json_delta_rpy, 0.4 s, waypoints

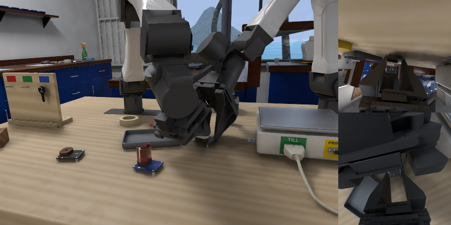R 305 -38 34, -42 22 -88, 47 88 0, 30. L 282 -22 13, 67 -33 -67, 45 89 1, 39. Camera 845 25 221, -94 -24 -26, -24 97 -3

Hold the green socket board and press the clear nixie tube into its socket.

{"right": {"rotation": {"roll": 0.1, "pitch": -0.2, "yaw": 0.0}, "grip": 0.60}, "left": {"position": {"x": 0.8, "y": 1.2, "z": 0.2}, "rotation": {"roll": 0.3, "pitch": -0.2, "yaw": 0.0}, "grip": 0.66}}
